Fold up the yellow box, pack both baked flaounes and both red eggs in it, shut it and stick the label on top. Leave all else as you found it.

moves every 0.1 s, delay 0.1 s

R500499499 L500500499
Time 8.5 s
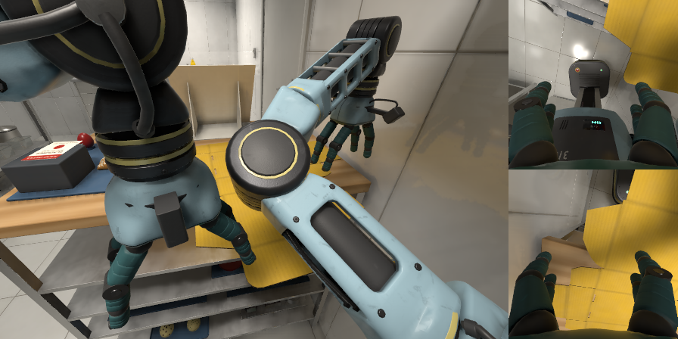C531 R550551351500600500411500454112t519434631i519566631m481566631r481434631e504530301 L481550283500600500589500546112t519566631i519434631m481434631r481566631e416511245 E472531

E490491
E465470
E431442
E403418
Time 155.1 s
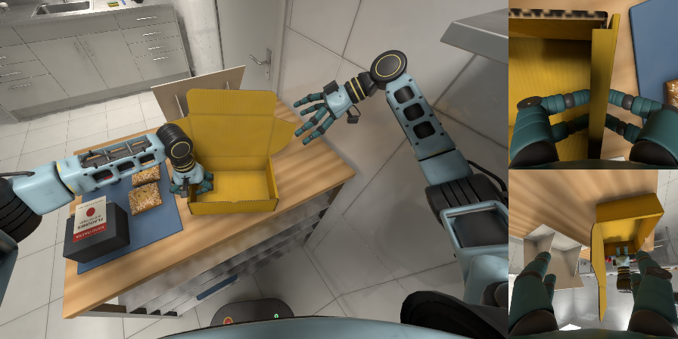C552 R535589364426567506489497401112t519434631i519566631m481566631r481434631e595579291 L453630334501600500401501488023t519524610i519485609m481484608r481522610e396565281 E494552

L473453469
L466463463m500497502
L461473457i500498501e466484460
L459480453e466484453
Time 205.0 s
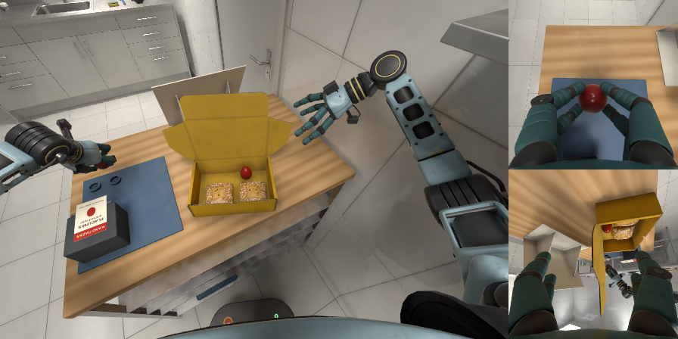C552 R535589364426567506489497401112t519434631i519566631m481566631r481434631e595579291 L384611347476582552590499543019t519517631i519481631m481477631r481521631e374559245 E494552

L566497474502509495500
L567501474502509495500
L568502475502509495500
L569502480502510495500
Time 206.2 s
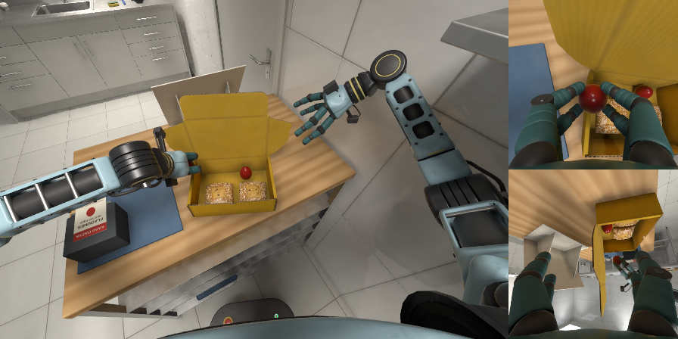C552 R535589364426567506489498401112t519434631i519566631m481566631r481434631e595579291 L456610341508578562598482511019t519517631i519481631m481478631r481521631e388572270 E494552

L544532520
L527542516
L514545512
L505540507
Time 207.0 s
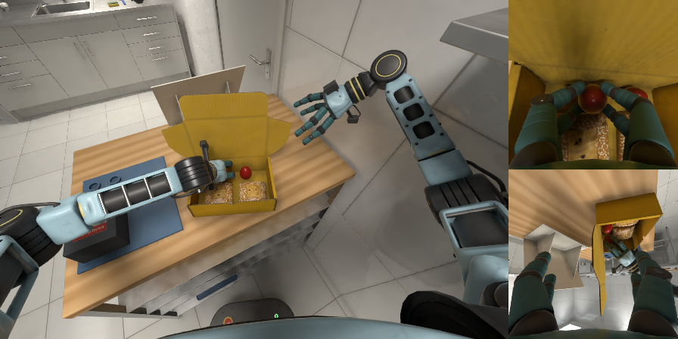C552 R535589364426567506489498401112t519434631i519566631m481566631r481434631e595579291 L472632350512577562598480507019t519517630i519482631m481478631r481521631e401583276 E494552

hold
L499501499t500495499i500510497m500513496r500488496
Lt500496499i500508497m500511497r500490497
hold
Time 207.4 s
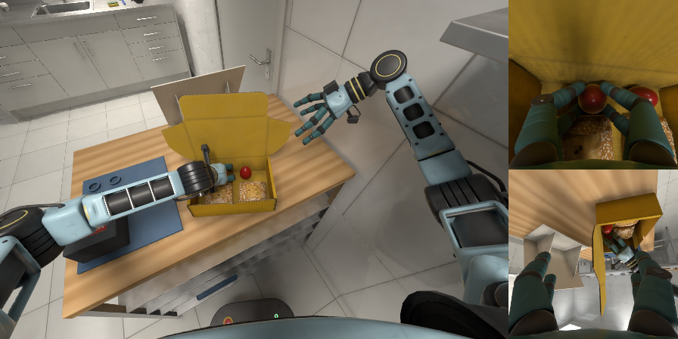C552 R535589364426567506489497401112t519434631i519566631m481566631r481434631e595579291 L472635351512577562598479507019t519517630i519481631m481478631r481521631e401583276 E494552

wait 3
L499500499
hold
hold
Lt500498500i500504499m500505499r500495499
Lt499500500i500500501m500499500r500499500
Lt500502500i500498500m500498500r500502500
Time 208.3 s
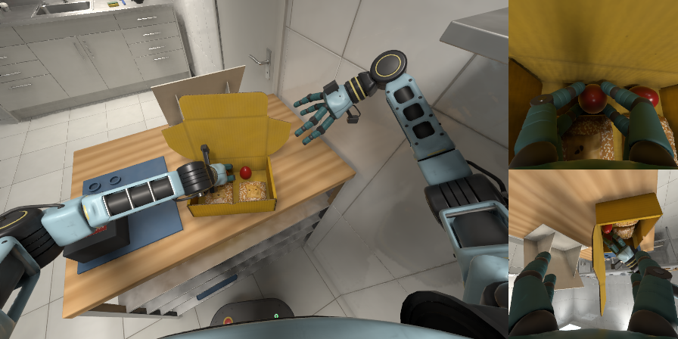C552 R535589364426567506489498401112t519434631i519566631m481566631r481434631e595579291 L472635351512577563598479507021t519518631i519481631m481477631r481522631e401583276 E494552

Lt500504500i500496500m500496500r500504500
L499500499t500512500i500489500m500490500r500511500
Lt500514500i500488500m500489500r500512500
Lt500509500i500492500m500494500r500506500
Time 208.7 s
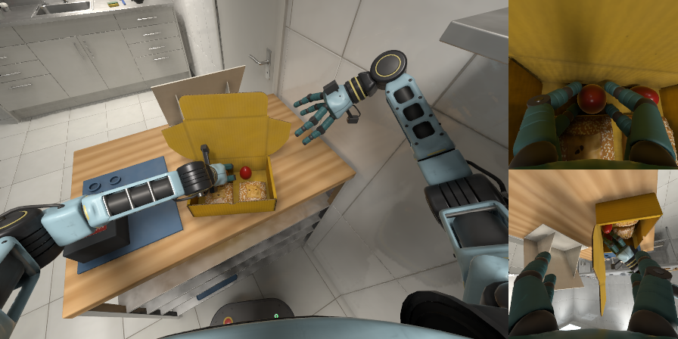C552 R535589364426567506489497401112t519434631i519566631m481566631r481434631e595579291 L471635351512577562598479507040t519528631i519472631m481469632r481530631e401583276 E494552

Lt500503500m500499500r500501500
hold
hold
hold
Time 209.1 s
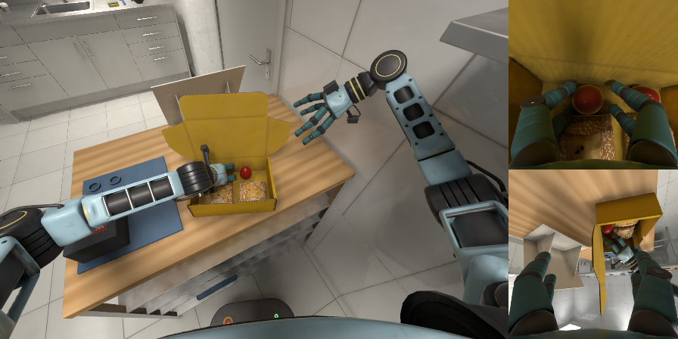C552 R535589364426567506489498401112t519434631i519566631m481566631r481434631e595579291 L471635351512577562598479507046t519531631i519469631m481467632r481532631e401583276 E494552

hold
Rt500513500i500488500m500488500r500513500 L498477491t500498500i500504500m500505499r500496499
R499499498 L496454484500499500500t500492498i500513497m500514497r500486497
R499499497t500512500i500489500m500489500r500512500 L492437479499497499500t500485496i500523493m500524493r500477493
R499499497500501500500t500512500i500490499m500490499r500511500 L487435480497492497500t500483496i500525492m500525492r500475492
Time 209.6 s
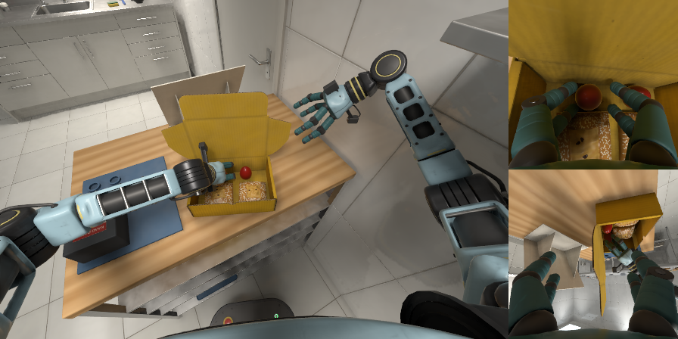C552 R534589363426567506489497401095t519445631i519556632m481556632r481445631e595579291 L471626348512577563598479508035t519526630i519476630m481475630r481524630e397579275 E494552

R500499497t500512500i500489499m500490499r500512500 L481440484491480493500t500504502i500492502m500493502r500508502
Rt500512500i500489500m500490500r500512500 L476446489486467489500
Rt500512500i500488500m500489500r500511500 L471451493482458486500
Rt500512500i500488500m500488500r500511500 L467454495480454486500
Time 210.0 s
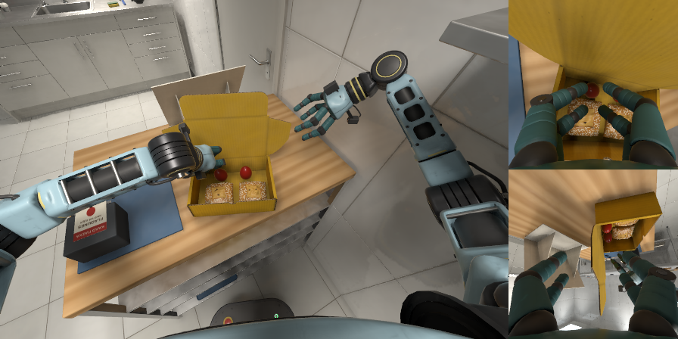C552 R535589363426567507488497401072t519458631i519546631m481547631r481456631e596579291 L465608343506581558592474528027t519524630i519480629m481481629r481520629e395574276 E494552

R499499498501501500500t500511500i500488500m500489500r500512500 L464455496480453485500
R499499497t500505500i500489500m500488500r500510500 L463456496480452485500e502471512
Rt500503500i500495500m500495500r500505500 L462456496480452485500m500499500e495456508
Ri500495500m500495500r500504500 L462456500480452485500e493447505
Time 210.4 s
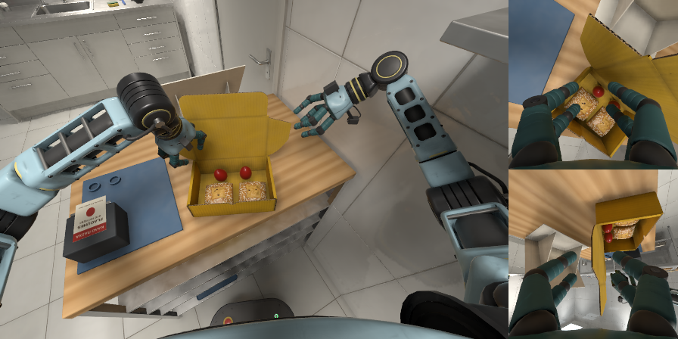C552 R534589363426567508488498401046t519470631i519533631m481534631r481468631e596580290 L453593342495593538558472576039t519528631i519472631m481473631r481528631e396568280 E494552

R500499498t500503499i500496499m500497499r500504499 L466460510480453485500e500448507
R500499498t500507499i500491498m500491498r500509498e500498500 L472466524480454485500e512452512
Rt500501500i500499500m500498500r500501500 L483477540483459487500e530463523
R500500498500501500500 L492487550487466489500
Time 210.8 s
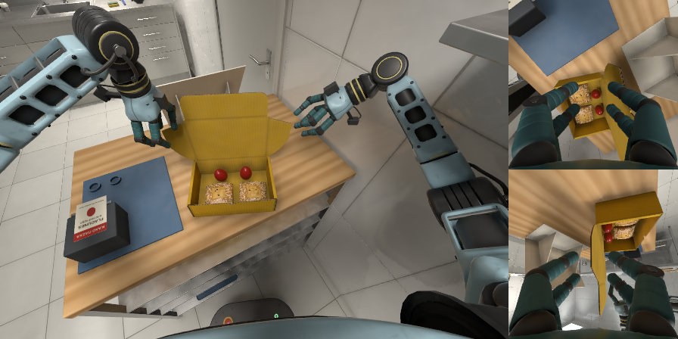C552 R535589363426567508487498401035t519475630i519526630m481527630r481475630e597580290 L441580346500600509497491600040t519528631i519472631m481472631r481528631e399548284 E494552

Rt500497501 L499495538493478494500
Rr500498500 L501498520
Rt500499500 L500499504500497500500
hold
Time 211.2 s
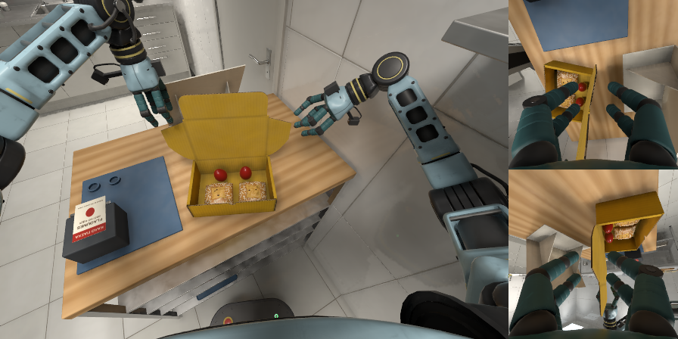C552 R534589362426567509486498401039t519472631i519528631m481528631r481473631e597580289 L440577357507600499472502596040t519528631i519472631m481472631r481528631e407544289 E494552

hold
hold
hold
hold
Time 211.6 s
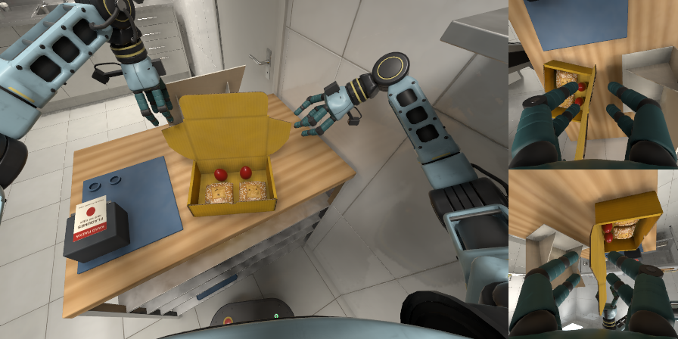C552 R534589362426567509487498401040t519472631i519528631m481528631r481472631e597580289 L440577358507600500472502596040t519528631i519472631m481472631r481528631e408544290 E494552

R501499498 L501501498
hold
hold
hold
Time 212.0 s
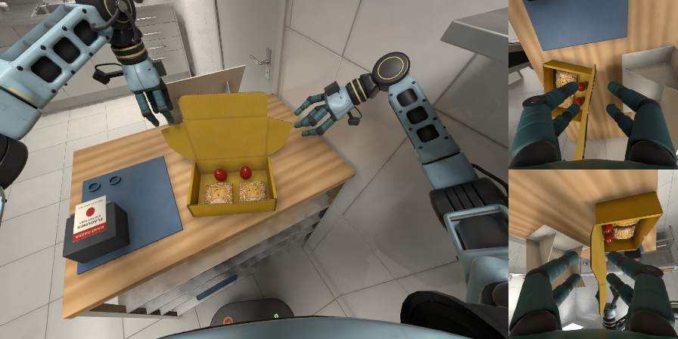C552 R535589362426567509486498401040t519472631i519528631m481528631r481472631e597580289 L440577358507600500472502596040t519528631i519472631m481472631r481528631e408544290 E494552

R500499499
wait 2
R491507500500498500500t500505500i500495500m500495500r500505500 L501512499t500495500i500505500m500505500r500495500
R483515501500497500500 L502524499501499500500
R476521503500497500500t500505500i500495500m500495500 L502534499t500495500m500505500
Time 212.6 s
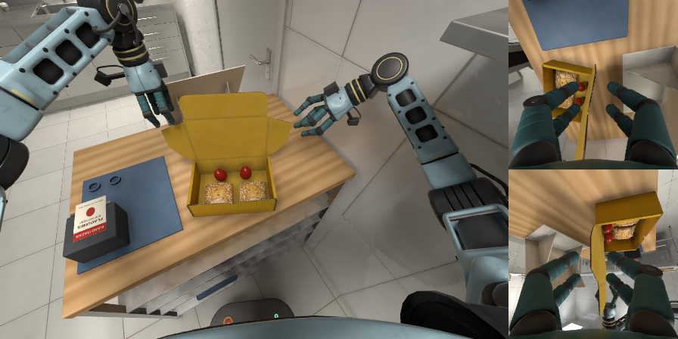C552 R533590363426567508488498401035t519474631i519526631m481526631r481474631e596580290 L441579358507600500472502596035t519525631i519474631m481474631r481526631e407545290 E494552

R475522503501497500500t500505500i500495500m500495500r500505500 L501535499501498500500t500495500i500504500m500505500r500495500
R478519502501497500500t500505500i500495500m500495500r500505500 L501531498t500495500i500504500m500505500r500496500
R483514501t500505500i500495500m500495500 L502524498t500495500i500504500m500505500r500496500
R490508500t500505500i500495500m500495500r500504500 L501514497t500495500i500504500m500505500r500496500
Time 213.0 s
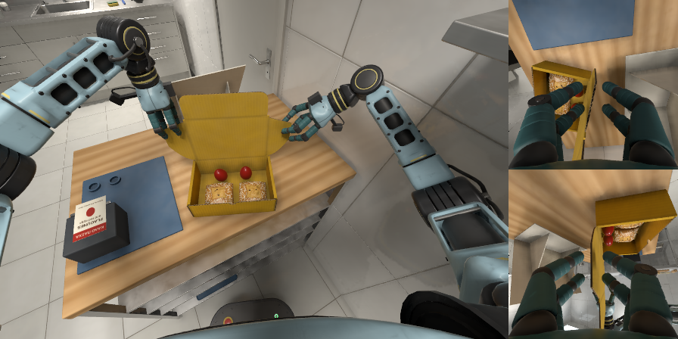C552 R525598364426567505492498400022t519481631i519519631m481519631r481480631e591583292 L442592358506600501470501595023t519518631i519479631m481481631r481520631e406551289 E494552

Rt500505500i500495500m500495500r500504500 L501506498t500495500i500504500m500505500r500496500
Rt500505500i500495500m500495500r500504500 Lt500495500i500504500m500505500r500496500
Rt500505500i500495500m500495500r500504500 Lt500495500i500504500m500505500r500496500
Rt500505500i500495500m500495500r500504500 Lt500495500i500504500m500505500r500496500
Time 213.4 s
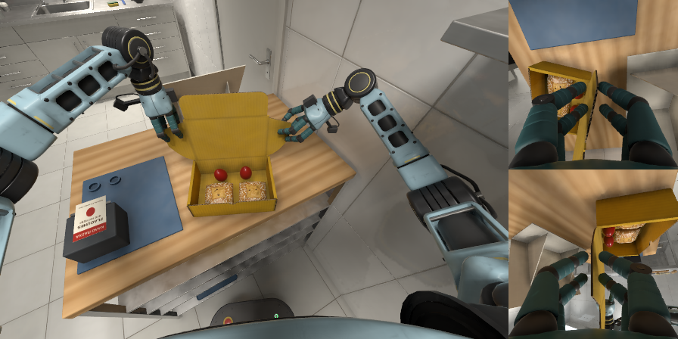C552 R524599364426567505492499400010t519487631i519514631m481514631r481485631e590583292 L442593358506600501470501595013t519512631i519484631m481486631r481516631e405552289 E494552

Rt500505500i500495500m500495500r500504500 Lt500495500i500504500m500502500r500496500
R500499496t500505500i500495500m500495500r500504500 L500499497500501500500t499500500i500501501m500500499r500496501
R500499493500501500500t500501500i500495500m500499500r500504500 L500499496500503500500i500498500r500496500
R500499491500502500500i500495500m500500499r500504500 L500499495500504500500r500495500
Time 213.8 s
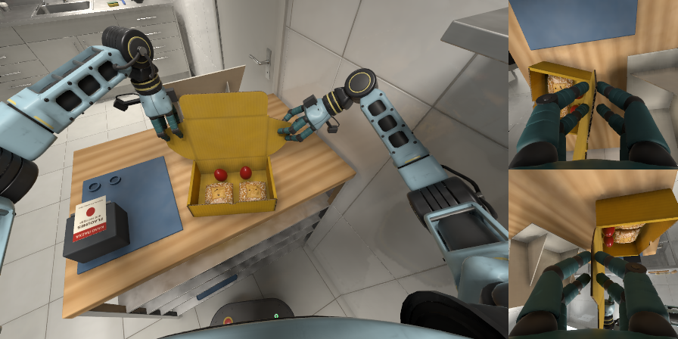C552 R524599363426567505492499400001t519491632i519509631m481511632r481489631e591584291 L442593357506600501471501596009t518511632i519486631m481487631r481512631e405552288 E494552

R500499490500503500500t500499499i500499500r500504500 L501499494500504500500r500494500
R499499489500509499500t500511495i500488494m500485493r500512494 L502500492500496500500m500499501
R498499488500516499500t500521490i500476485m500472485r500523486 L502500491500487500500t500498499i500501500r500499499
R497499486500521500500t500526485i500468476m500465476r500530478 L503499490500480500500t500489495i500515494m500514494r500487493
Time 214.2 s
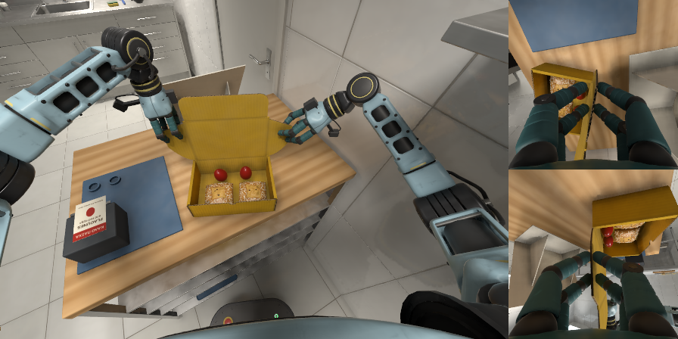C552 R524599360427568512482499402000t519492631i519506630m481509630r481495629e595585287 L442593355506600501469501595011t518512631i519484631m481486631r481507631e404552287 E494552

R497498485500523501500m500466477r500528480 L503499490500477500500t500481491i500527487m500526486r500476485
R496498485500524501500 L504499490500476500500t500485493i500521490m500521489r500481489
R494499486500524500500 L505499491500476500500t500487493m500522488r500482489
R493499488500524500500 L506499492500475500500t500485492i500517491m500525486r500479487
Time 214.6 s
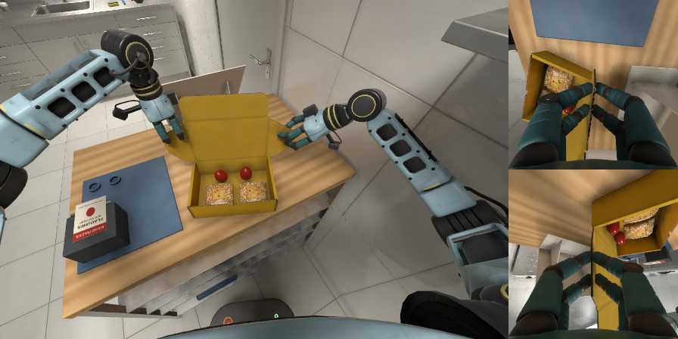C552 R523599357434568532455499410000t519493630i519505630m481507630r481495629e601587280 L443594353505600503444501583000t518507630i519493628m481489630r481503629e401553286 E494552

R492499488500524500500 L507499492500475500500t500483490i500520488m500528483r500476484
R491499488500524500500 L508498492500475500500t500481489i500524485m500531480r500473480
R490499489500524500500 L508498493500476500500t500480488i500525483m500532479r500472478
R489499490500524500500 L509498493500476500500m500531479
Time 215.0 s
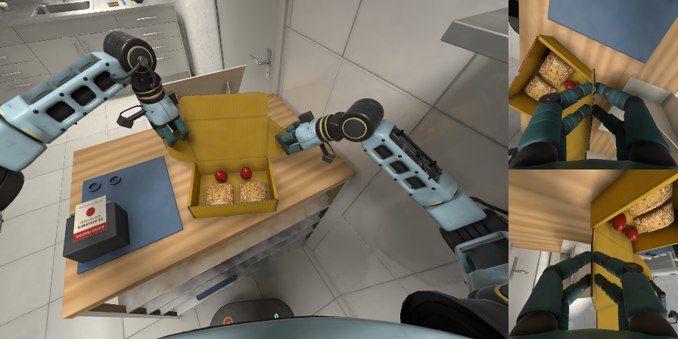C552 R521599353446568550432500427000t519493630i519505630m481506630r481494629e602589277 L445594351504600504422500563000t518506629i519493628m481490630r481503629e401553286 E494552

R489499491500524500500m500469478r500529479 L509498494500476500500
R488499491500524500500 L510498494500476500500
R488499492500524500500 L510499495500476500500
R488500492501523500500 L511499495501476499500
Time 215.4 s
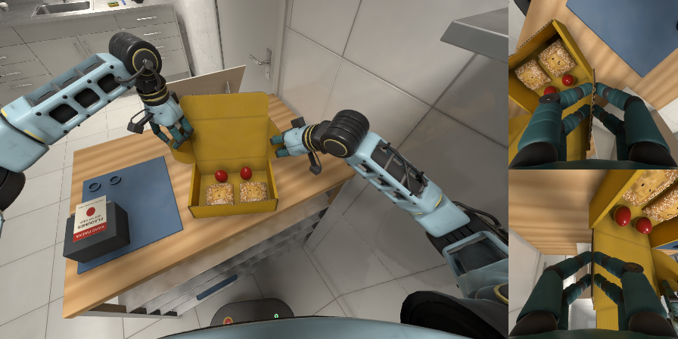C552 R518599351463568563414499449000t519493630i519505630m481506630r481494629e597593279 L448593349502600505407500538000t518506629i519494628m481491629r481503629e401553286 E494552

R488500493502522500500 L511499495502476499500
R489501493503520500500 L511499494503476499500
R489501493504520500500 L511500493503477500500
R489503491506520501500 L512501491506478500500
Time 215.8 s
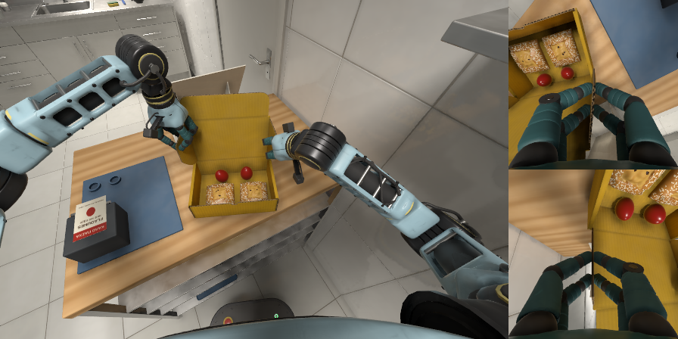C552 R515599349479566572404500473000t519493630i519506630m481506630r481493629e588597282 L451594348500600508400500509000t518506629i519494628m481491629r481503629e401554286 E494552

R489505489509520501500 L511503489509479499500
R491508486513517502500 L510505485513482499500
R493511483517514502500 L509508481517486499500t500481489m500529480r500470477
R496514481521509502500 L507511478520492500500
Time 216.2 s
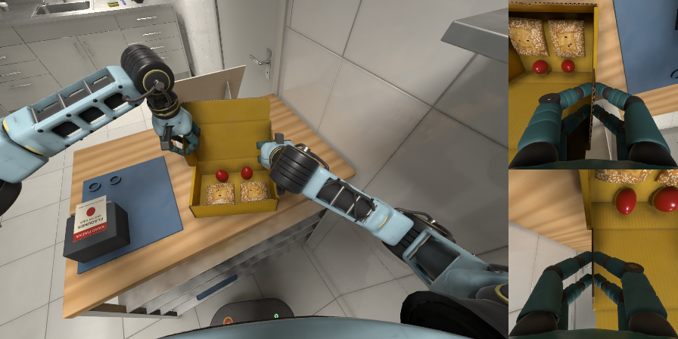C552 R512601346495556583400499494000t519493630i519506630m481506630r481493629e582602280 L454595344497598522401500486000t518506629i519494628m481491629r481504629e398556283 E494552

R498517481523505502500 L506514476523496500500
R499519482524501502500 L504517476524499501500
R500520483523500501500t499522487i500468476m500470479r500531478 L504518477523500501500
R499515488517499500500 L503514484516501501500
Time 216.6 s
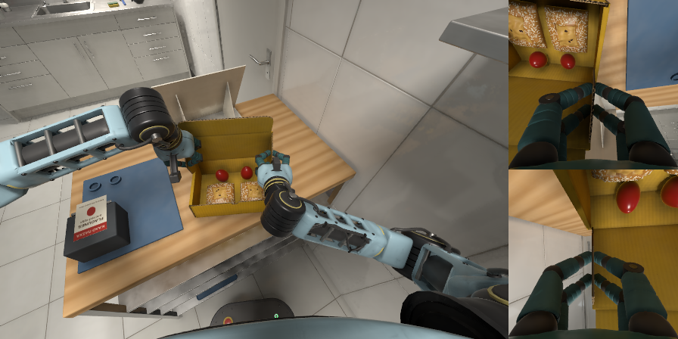C552 R512606340498531595400497499000t519494630i519506630m481506630r481493629e586605273 L454600337495588547402504483000t518506629i519494628m481491629r481503629e390560276 E494552

hold
R499503498r500530479
hold
hold
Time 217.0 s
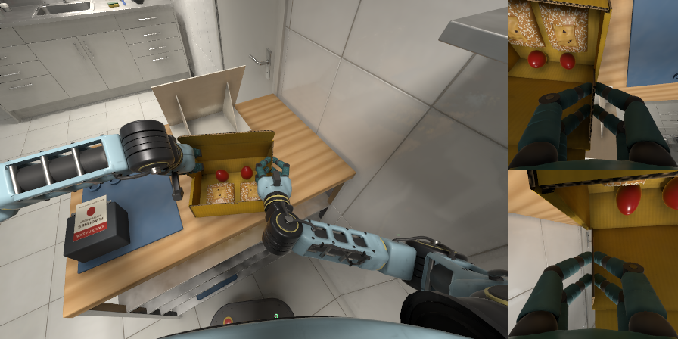C552 R512608339497524597400496498000t519493630i519506630m481505630r481493630e587605270 L455602335495585553402505483000t518506629i519494628m481491629r481504629e388561274 E494552

Lt500485492i500519488m500523486r500477484
Lt500495498i500507497m500508497r500491496
Lt500501500i500499500m500499500r500501500
Lt500503500i500497500m500497500r500503500
Lt500505500i500495500m500495500r500504500
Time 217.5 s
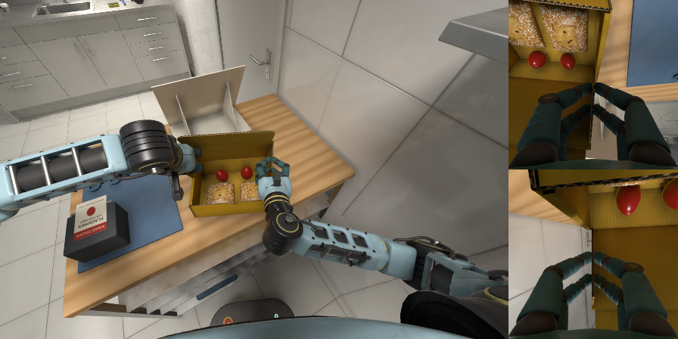C552 R512608339497524597400496498000t519493630i519506630m481505630r481493630e587605270 L455602335495585553402505483000t518508630i519492628m481490630r481506630e388561274 E494552

Rt500522487r500531478 Lt500519501i500480502m500481501r500522501
Lt500534500i500470503m500472501r500538499
Lt500534499i500476503m500477501r500532500
Lt500517499i500485501r500517500
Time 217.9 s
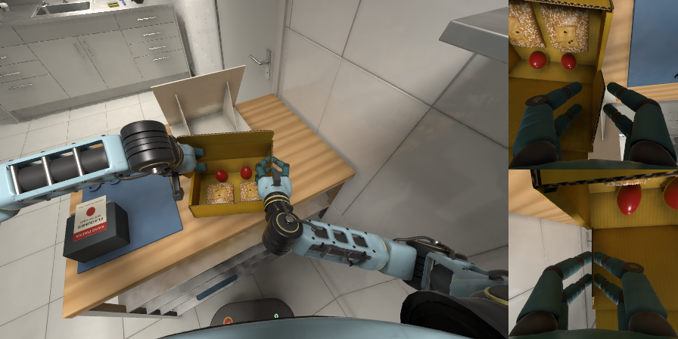C552 R511608338497524597400497498000t519493630i519506630m481506630r481493629e587605270 L455602335495585553401505484055t518539630i519468631m481467631r481536631e388561274 E494552

Lt500501500r500504500
Li500497500r500499501
Lt500495501
L499497497
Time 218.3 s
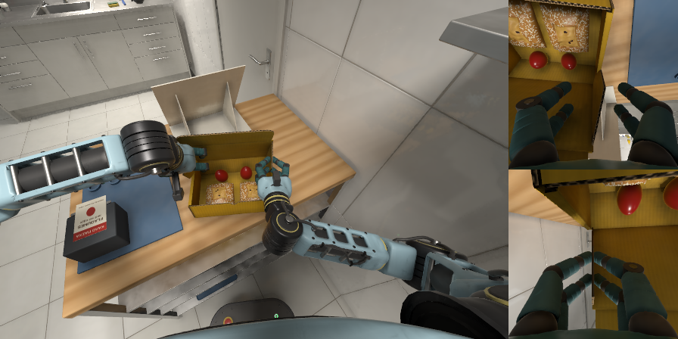C552 R511608338497524597400497497000t519493630i519506630m481506630r481493629e587605270 L455602335495585553401505484062t518540630i519462631m481462631r481540631e388561274 E494552

L494484488e492489493
L486469479
L472464474500503501500
L460467476498507502500
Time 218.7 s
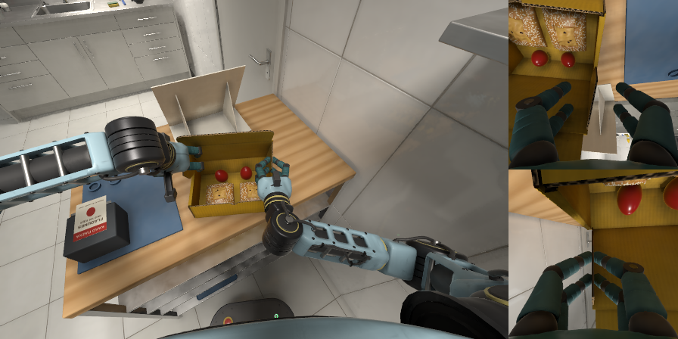C552 R511608338497524597400497497000t519493630i519506630m481506630r481493629e587605270 L451595330496584554401505485061t518539631i519462631m481461631r481539631e384557269 E494552

R499501499501500499500 L456468484496518507500
R499503498503500499500 L463465494493529511500
R500505497505500500500 L484460507492537515500
R501507496507500500500 L506455519492540516500
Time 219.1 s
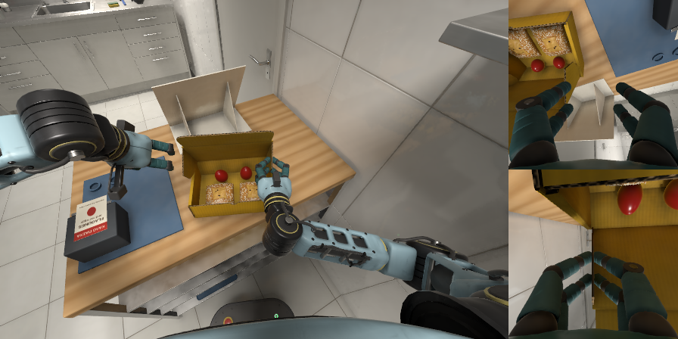C552 R512608339497522597400497497000t519493630i519506630m481506630r481493629e588605270 L439585327500587550400496507061t518539631i519462631m481461631r481539631e378553258 E494552

R501508496508500500500 L523453527492540516500
R502509496508500500500 L532455530492540516500
R501509497508500500500 L540464527492540516500
R501509497508500500500 L548477522492540516500e545479548
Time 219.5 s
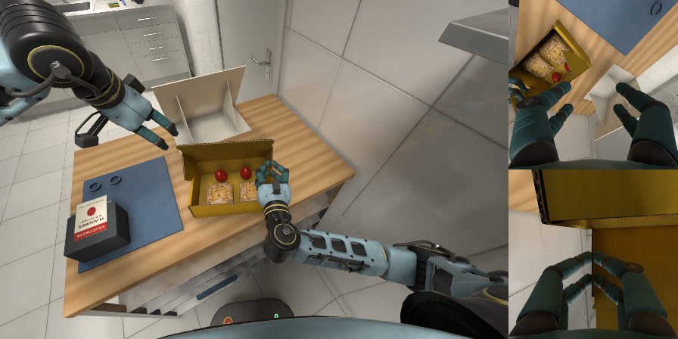C552 R511611337496513599400496497000t519493630i519506630m481506630r481493629e588606268 L448568336505592538421480558061t518539631i519462631m481461631r481539631e388545274 E494552

R501509497508501500500 L555493515493540515500
R501509497508500500500 L559507510493540515500
L560516506493540515500
R500504499 L561520505493538515500
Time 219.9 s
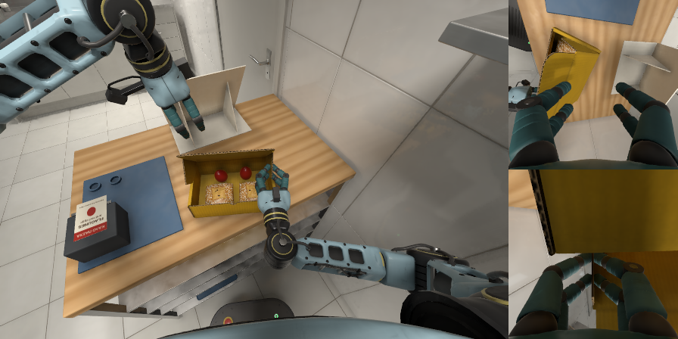C552 R512613336496504600400496497000t519493630i519506630m481506630r481493629e588607267 L467568341503596526462477589061t518539631i519462631m481461631r481539631e405541288 E494552

L561520504495530512500
R500501500501501499500 L557519503497521508500
L540514501499512504500
Rt500521488m500469478 L520508500500505501500
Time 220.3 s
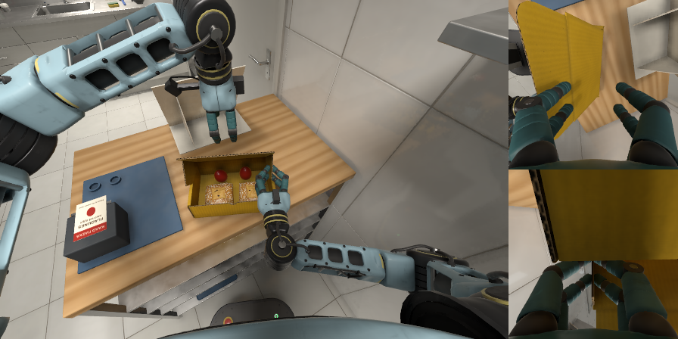C552 R511613336497503600400496497000t519493630i519506630m481506630r481493629e588607266 L486574342498598520492480598061t518539631i519462631m481461631r481539631e422540295 E494552

hold
hold
hold
hold
